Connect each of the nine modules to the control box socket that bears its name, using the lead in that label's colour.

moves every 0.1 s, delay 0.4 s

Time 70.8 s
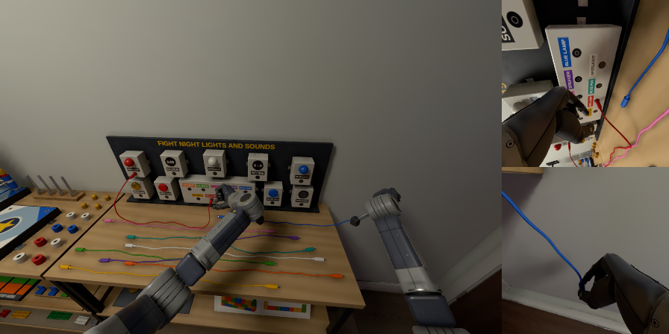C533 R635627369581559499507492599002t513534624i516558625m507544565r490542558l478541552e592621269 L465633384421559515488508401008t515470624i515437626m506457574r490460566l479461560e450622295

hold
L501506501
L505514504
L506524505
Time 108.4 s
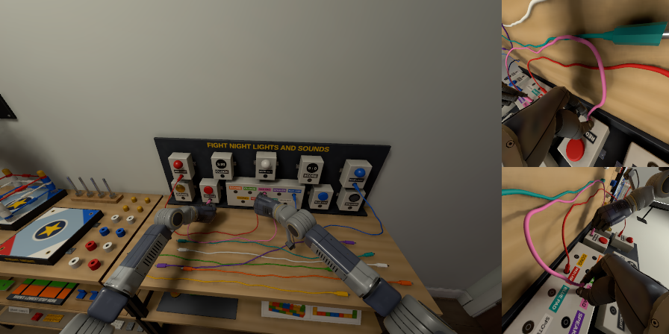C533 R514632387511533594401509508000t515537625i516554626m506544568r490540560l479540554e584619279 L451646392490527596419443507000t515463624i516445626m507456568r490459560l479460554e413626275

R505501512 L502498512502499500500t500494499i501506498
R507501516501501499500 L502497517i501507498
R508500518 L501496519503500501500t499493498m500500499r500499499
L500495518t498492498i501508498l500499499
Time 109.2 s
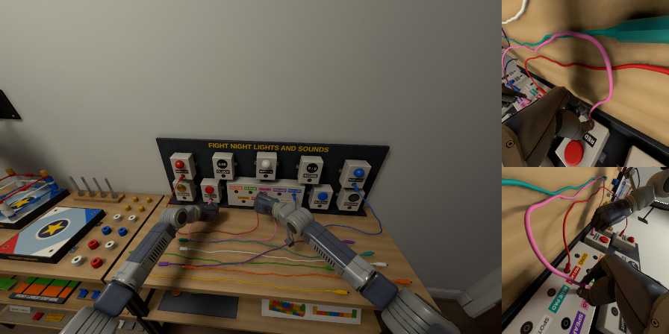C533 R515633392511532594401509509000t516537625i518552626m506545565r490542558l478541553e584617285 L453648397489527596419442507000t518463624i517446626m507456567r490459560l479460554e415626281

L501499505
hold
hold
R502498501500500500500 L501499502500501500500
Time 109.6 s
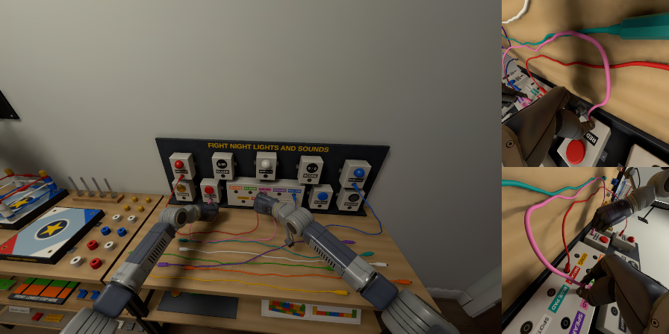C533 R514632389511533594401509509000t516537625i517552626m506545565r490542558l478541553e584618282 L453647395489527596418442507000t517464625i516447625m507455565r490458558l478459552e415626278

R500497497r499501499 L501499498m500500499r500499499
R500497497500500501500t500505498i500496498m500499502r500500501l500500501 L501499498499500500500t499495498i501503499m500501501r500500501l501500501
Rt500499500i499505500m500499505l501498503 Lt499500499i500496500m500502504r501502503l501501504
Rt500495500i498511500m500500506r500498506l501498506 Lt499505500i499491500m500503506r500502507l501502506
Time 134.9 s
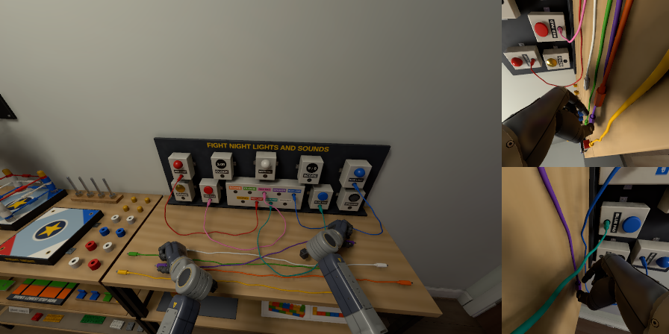C533 R594656355580560497509492599007t515530624i515563625m507544574r490540566l479539559e571638256 L424656334419559502503507400007t515469624i515437625m506457575r490460566l478461559e448643233

Rt503504500i501496500 Lt503497500i500504500
Ri501495500 Lt503496500i501505500
Rt503505500i501495500 Li501506500
R501502499500500500500t502505500i500494500 Lt503495500i501507499
Rt502502500i500493499 Li501507499
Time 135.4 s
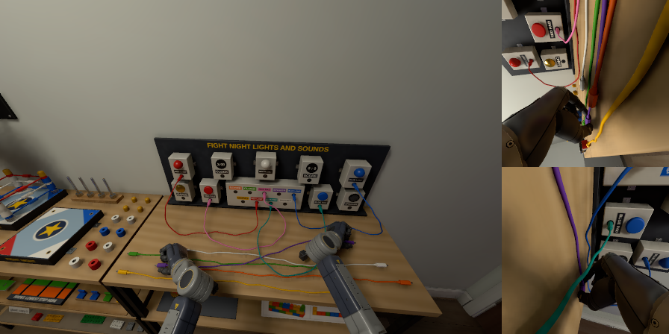C533 R593656356580559498509492599007t512531624i515563625m507544574r490540566l479539559e571638257 L424657334419559502502508400007t512469624i515437625m506457575r490460566l478461559e448643233

Rt503504499i501494498m500500499r500500499 Lt503498500i501505499
Rt503510497i502489496m500500497r500500497l500500498 Lt503493498i502510497m500500498r500500499l501500499
Rt504515495i503485494l501500497 Lt503487495i502515494m501500497r500500497l501500497
Rm500500497r500500497 Lt503486495i502516494m501500497
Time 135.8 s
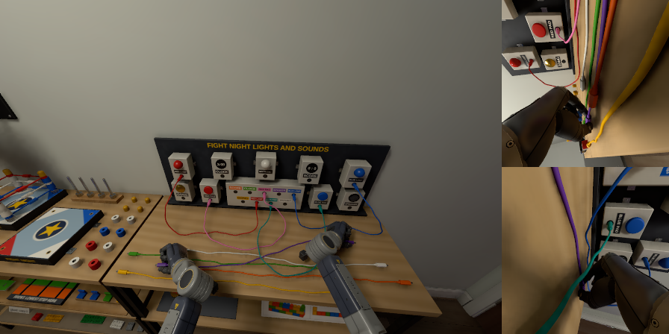C533 R593656356581559498508492599002t513534625i516559626m507544574r490540566l479539559e571638256 L424656334419558503502508400002t513466624i516441626m506457575r490460566l478461559e448643233

Rt503515495i502484494m500500497r500500497l501501498 Lt503485495i503516494m500500497r500500497l501500497
Rm500500497r500500497l501500498 Lm500500497r500500497
Rt503514496i503484494m500500497r500500497l500500498 Lm500500497l500500498
Lm500500497r500500497l500500498
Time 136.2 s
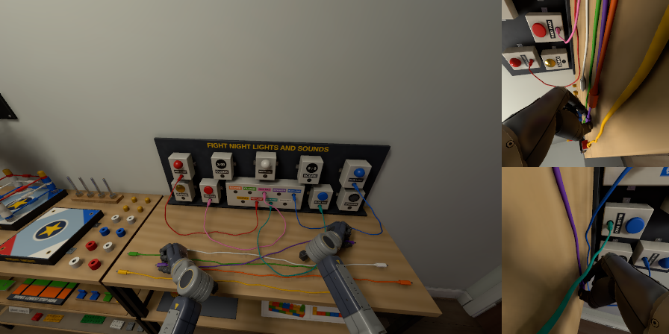C533 R594656356581559498508492599000t513535624i516558626m507544572r490540563l479539557e571638256 L424656334419558503502508400000t513465624i516442626m506457572r490460564l479461557e448643233

R500500499499500500500m500500497r500501497l500500498 L500500499
R500494498499497499500 L502494498499503499500m500500497r500499497l500499498
R500485497498494499500m500500497l500501498 L506485498499507500500
R500475490497490498500t502510497i501489496m500500497r499501498 L512475500500510500500t502490497i501511496m500500497l500499498
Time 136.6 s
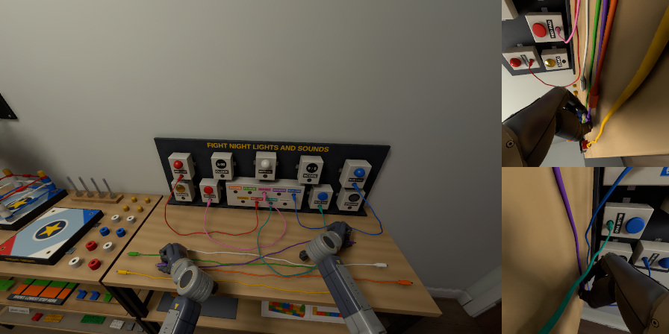C533 R594656356581559498508492599000t513535624i516558626m507544568r490540560l479540554e571638256 L424656334419558503502508400000t513465624i516442626m506457569r490460561l479461555e448643233

R500471483496487497500t502507498i501493498m500501498l500501499 L518471504500512500500t502493499i501508498m500499498r500499499l500499499
R500470478496485496500m500501500r500501500l500501500 L523469508500513500500r499498499
R500470476495483496500 L526469511500514501500m500499500r499498500
R501472477495483496500i501491497m500500501 L529471512499515501500m500500501l500500501
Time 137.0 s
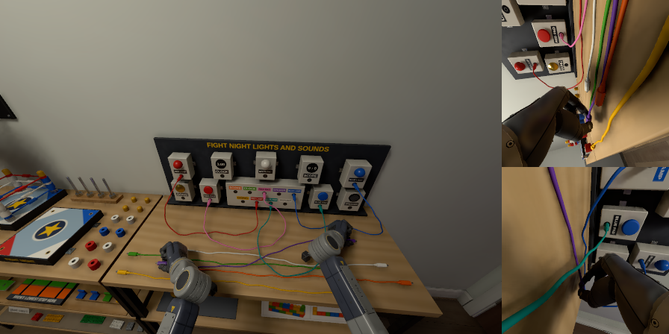C533 R594652355581558502502494600001t513535624i516557626m507544565r490541557l479540552e571638254 L426652334419559508496507400000t513465624i516443626m506456565r490459558l479460552e448642231

R502475479495483496500 L530475512499515500500
R502480481495483495500t501507498i501492497 L531479512500515500500
R502484485495483495500 L533484512500516501500
R503491491495483495500i501493498r500500501 L537491512499517500500
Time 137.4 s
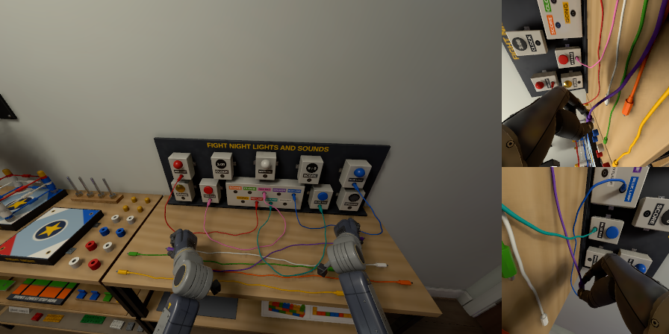C533 R594638345582554520475502597002t514535624i516558626m507545564r490542557l478541552e566642242 L439638339423558526472506404002t514466625i516443626m507455564r490457557l478459552e446643238

R505498497495483496500m500500501l500500501e506499496 L540496511499517500500
R507504503495484496500 L544498510500518501500
R508507507495485496500 L548500509500518500500
R508509510496486497500 L549500508499517500500e497498521
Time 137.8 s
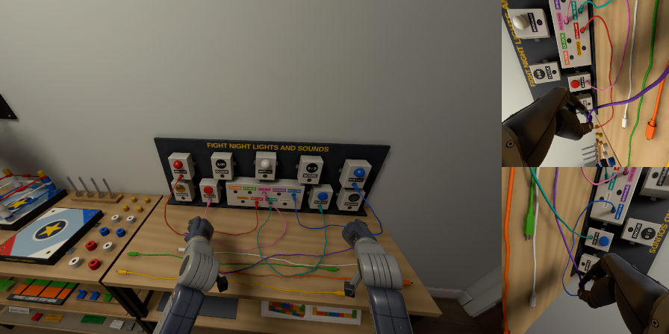C533 R594631340579551535454510588002t514534624i516557626m507545564r490542557l478541552e563642237 L452631345429558541453505412002t514466625i516443626m507456565r490457557l478459552e445643244

R508510511497487497500 L549500507499517500500
R508510513497487497500 L548500508500516500500t501491497
R508510514496487497500 L549500507500516500500t501492497i501507497
R508511515496487497500 L549499508500517500500t501491497i501509497
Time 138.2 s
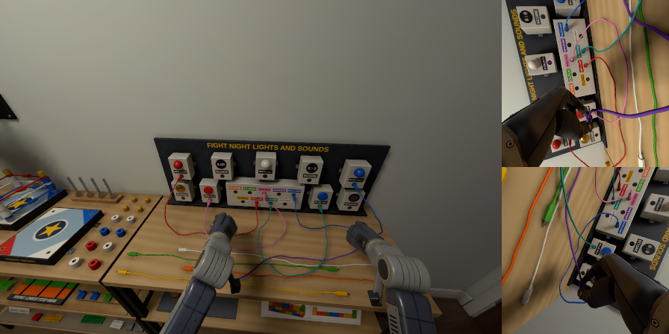C533 R597634343571550551434520572002t514534624i516558626m507545565r490542558l478541553e568642237 L475630351444558559429503430002t514466625i516443626m507456565r490457557l478459552e445643253

R508511516497488497500 L548499509499517500500t502489497i501510497m500500499r500500499l501499499
R509511517497488497500 L547499510499517500500t502488496i502512496
R508511519496487497500 L547500511500517500500t502486495i502513495m500500498
R508509521496486497500 L543500515500518500500t502485495i502515495l500500499
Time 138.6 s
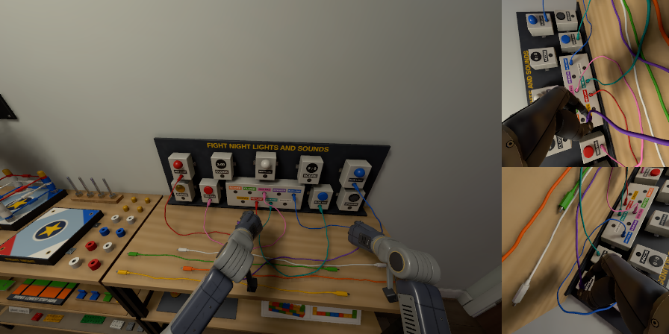C533 R600638349563549560424526559002t514534624i516558626m507545565r490542558l478541553e575640239 L494631354457558569416502446002t514466624i516443626m507456565r490457557l478459552e445641261

R508508523496485497500 L538499519499519500500r500499499
R507505526496485496500t500509498i501491497 L525499527499519500500i502515494
R505501529496485496500t500507498i501492498 L513500535499518500500m500499500
R504499529496485497500t500509497i501491497m500500499r499500499 L505500540500516500500
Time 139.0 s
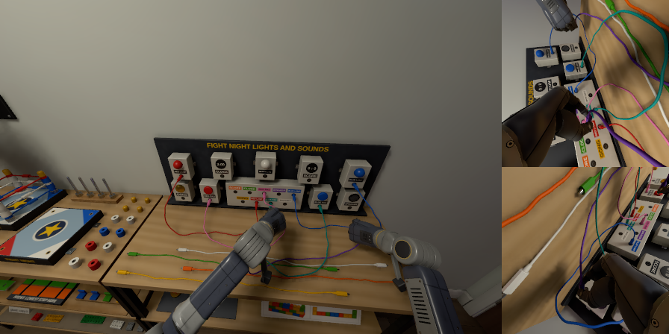C533 R604644359551551569414534539002t514534624i516558626m507545565r490542558l478541553e588633246 L519631360478558578404501473001t514465624i516443626m507455563r490457557l478458551e449635276

R503499528497487497500t500508497 L503499539500514499500
R502498523498492498500t500507498i501492497 L502499534500510499500
R501498516499496499500 L500499528500505499500
R500498507t501508498i501493498m500500501 L499499515t502487496i502512496
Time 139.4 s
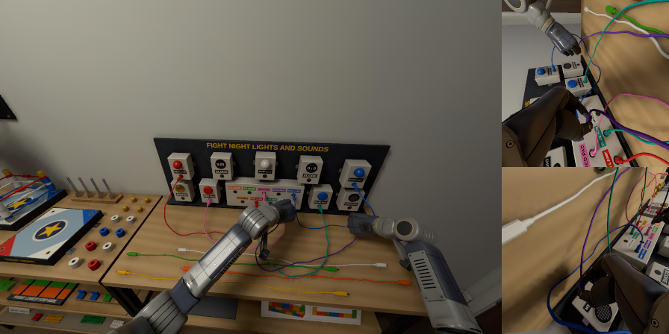C533 R607646370539553575410540519002t513535624i516558626m507545565r490542558l478541553e596625255 L528631372497559580400499496001t513465624i516443626m507455563r490457556l478458551e448629286

R500499501 Lt502489497i502511497
Lt501492498i501506498
Li501507498m500501501r500501501l500500501
hold
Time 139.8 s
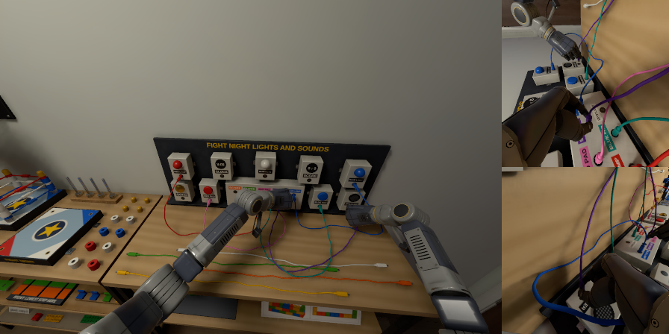C533 R608646379532554578410542508002t513534624i516557626m507545564r489542557l478541553e600616266 L530631386507560580400500508001t513465624i516443626m507455563r490457556l478458551e448620297

Lm500501502l501501501
R498499499
L498499499
hold
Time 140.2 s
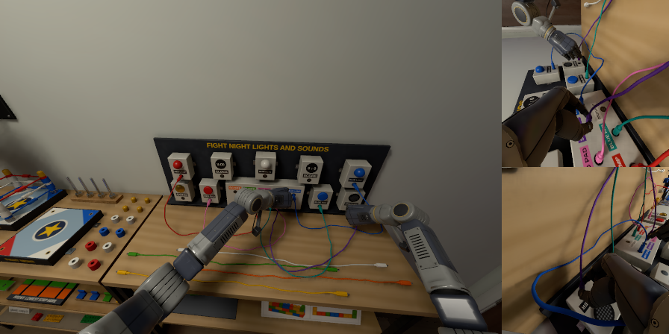C533 R608646380532554578410542508002t513535624i516558626m507545565r489542557l478541553e600616267 L530631386507560580400500508002t513465624i516442626m507455563r490457557l478458551e448620297

hold
hold
R499499501500498500500t501510497i502489496m500500499 L500499501501499500500t502490497i502511496
R499499502501497500500t501511497r500501499l501500499 L501500503502498500500t502489497i502512496m500499499l500499500
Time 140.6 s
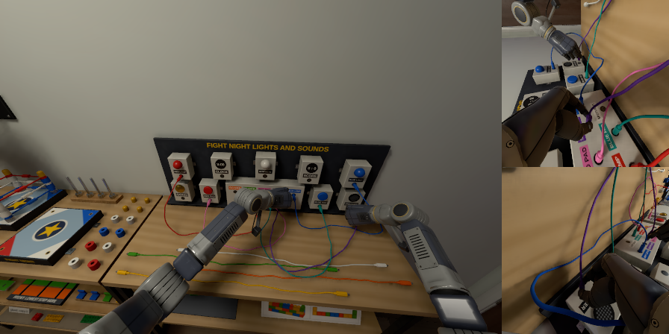C533 R608646380532554578410542508002t513535624i516558626m507545565r489542557l478541553e600616267 L529631386507560580400500508001t513465624i516442626m507456565r490458557l479459552e448620297

R499498503i502489496m500500498 L501500503t502489496m500499498r500499499
R500499503l500500499 L500499503l500499499
R499499503r500500499 L499498503501500500500
R499499503 L499499503
R498499504 L500500504
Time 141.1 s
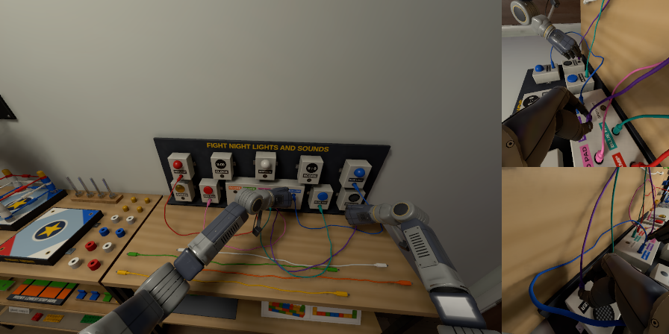C533 R607646381530553579409542506001t513534624i516557626m507545565r490543557l478541552e600615268 L530632388505558581400500507001t513465624i516443626m507455564r490458557l478459552e448619297

R498499505t502513496i502489496 L500499505
R500498506501500499500t502515495i502486495 L497499506501499500500t501488497i501512496
R502497506t501518494i502484494 L495499507t501485496i502515495
R500498507t501519493i502482493 L495500507t501483494i503517493
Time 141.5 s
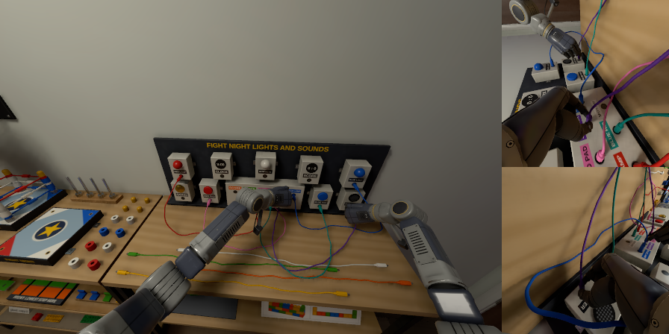C533 R608646382530554579409542506001t513534624i516557625m507545563r490543556l478541551e599615269 L530631389505558581400500507001t514465624i516443626m507455563r490457556l478458551e449619298

R499499507501500500500t502521492i504480492 L496500508t501481493i503519492
Rt502523491i504478491 L497500507t501479492i504521491
R499499506i502478490 Lt501477490i504523490
R498500504
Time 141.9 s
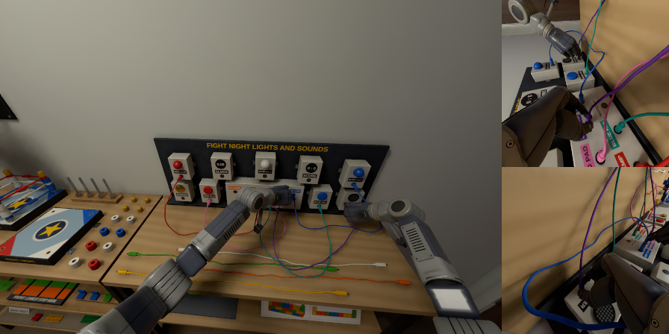C533 R608646384530553579410542506001t514535624i516557625m507545563r490543556l478541551e599614272 L530631391505558582400500506001t515465624i516443626m507455563r490457556l478458551e449618300

Rt504522491 Lt501477491
hold
hold
R498499502 L498499502
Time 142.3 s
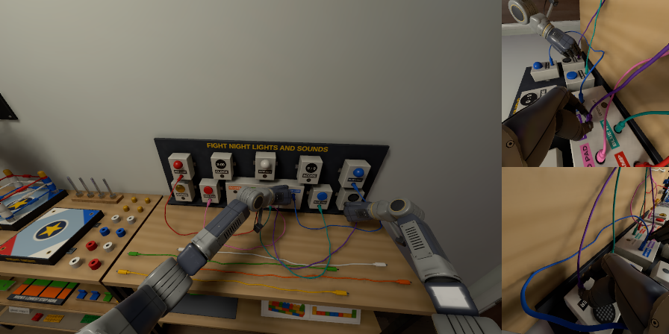C533 R608645385530553579410542506000t512536624i519556626m507545563r490543556l478541551e599613273 L530631392505557582400500506000t515464624i517443626m507455563r490457556l478458551e450617301

R498499499500500500500t504516495i500483493 L499499499500500500500t501484494i501517493
R499500499t501506498i499495498 Lt501494498i500506498
Rt500499500i500501500 Lt501501500i500499500
Rt500498500i501502500 Lt501502500i500498500
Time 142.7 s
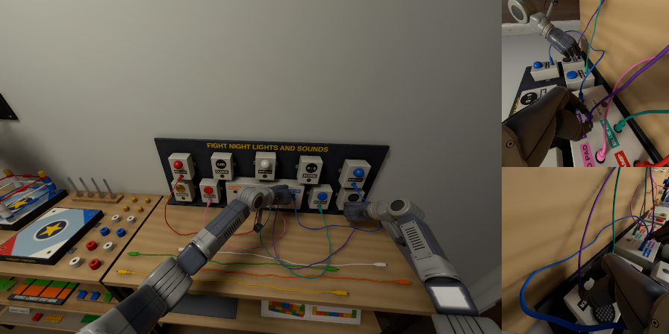C533 R608645385530553579410542506000t512536624i519556626m507545563r490543556l478541551e599614272 L530631392505557582400500506000t514464624i519443626m507455563r490457556l478458551e450618301

Rt500497500i501503500 Lt500503500i500497500
Rt500497500i500503500 Lt500503500i500497500
hold
Rt501499500i498503500m500499504r500499504l501499503 Li499498499m500501504r500501502l500501501
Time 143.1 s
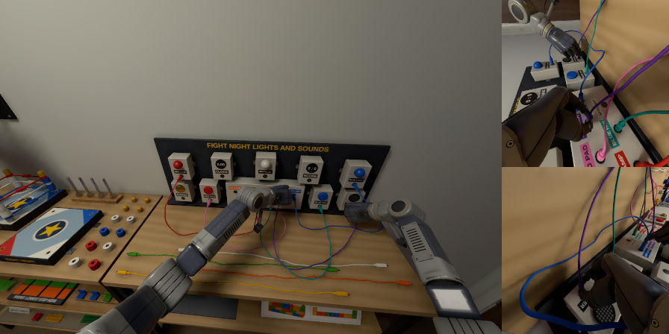C533 R608646384530553579410542506002t512534624i519558626m507545563r490543556l478541551e599614270 L530631391505558582400500506003t514466624i519441626m507455563r490457556l478458551e449618299

R499499497501500499500t502500500i497502499m500500506l500499503 L498500497501500500500t501500500i498498499m500502507r500502506l501502505
R499501493506497497500i497501500m499500506r500497504 L498502493507501499500i497499500m500502507r500501503l500501504
R500503488511494495500t502500501i498501500m499500506r500499505l501498503e499516480 L498504488514502499500m500500506r500503504l501502504
R500503486513494494500m500500502l501498503 L498505485518502499500m500500502r500502504l501502503
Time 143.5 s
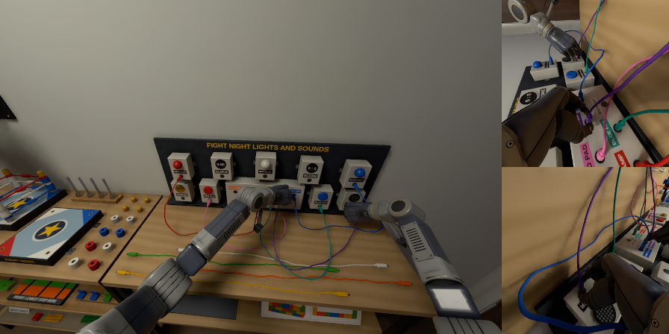C533 R608646384530553579410542506007t512531624i519561626m507545563r490543556l478541552e599614270 L530631391505558582400500506007t514469624i519438626m507455563r490457556l478458551e449618299

R499502487513494493500t501500500m500500502r500501503l501499503 L498503486518502499500m500500502l501501503
R499501492508496496500m500500502r500500502 L499502491511501499500m499500502e494509488
Rr500500502l501500502 Lr500499502l500500501
Ll500500501
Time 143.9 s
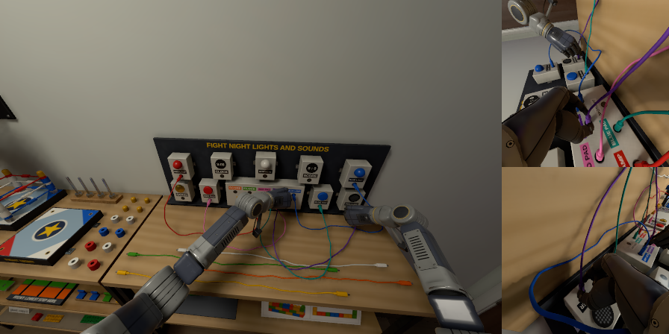C533 R608646381529545585411545506008t514531624i516563626m506544571r490540562l478540555e599618265 L529632389506549587400500508007t515469624i516437626m507457571r490459561l478460555e447622294

Rm500500501
hold
Rl500501500
R499498498 L499498498
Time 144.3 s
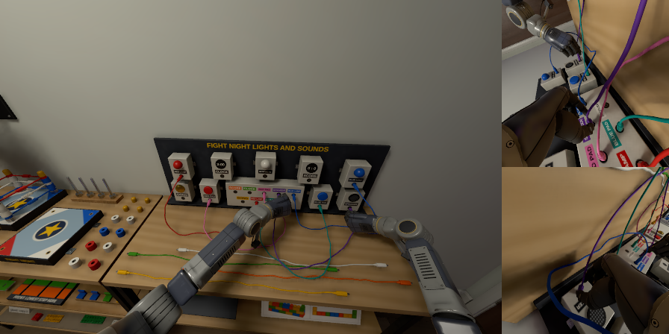C533 R608647379526533591414550507008t515531624i516563626m506544573r490540566l479538559e597623259 L529633386508533594400499509007t515469624i516437626m506457574r490460565l479461559e445628289

L499498498
hold
hold
Rt500503500i500497500 L498499498t500498501i500503500
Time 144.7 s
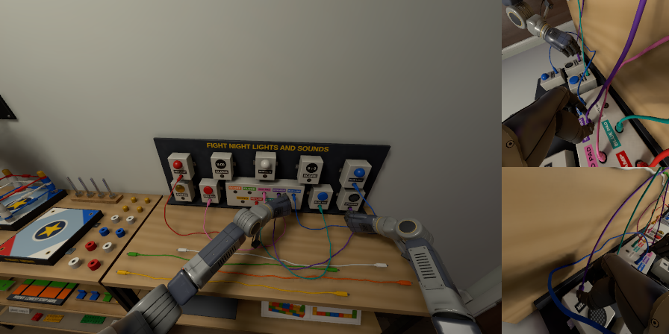C533 R608646379526533591414550507008t515531624i516563626m506544574r490541566l479539559e597623259 L529632386508533594400499509007t515469624i516437626m506457574r490460566l479461559e445628289

R499500500501501499500t500503499i500495499m500500499r500500499 Lt500498500i500506499
Rt500502500i500497500m500499500r500499500 L498499499t500498500
Rt500503500i500496500 Lt500495500i500506500
Rt500502501i500496501m500500501 Lt500496500
Rt500503500i501495500 Lt500496500i501505500
Rt500504500r500501500 Lt500495500i500500499
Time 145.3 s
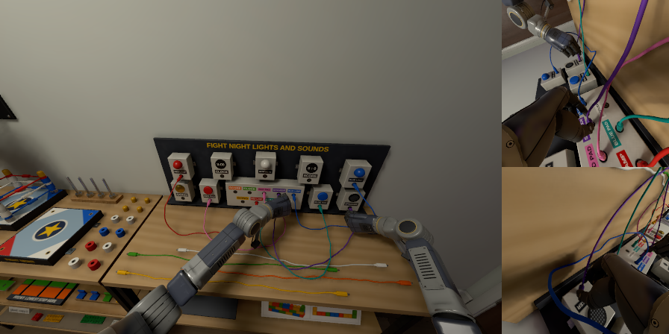C533 R608647379527532591414550508003t515533624i516560625m506544574r490540566l479539559e596624259 L529632385508533594400499509003t515467624i516441625m506457574r490460566l479461559e444628288

Rt500505500i500500499 Lt500498499i501504498
Rt500501500i500496499 Lt501493497i502510497m501500498r500500498l500499499
Rt500504498i501491497m500500498r500500498l500500499 Lt501493497m501500497r500500497l501500497
Rt501505498i502489497m500500497r500500497l500500497 Lm500500497r500500497l501500497
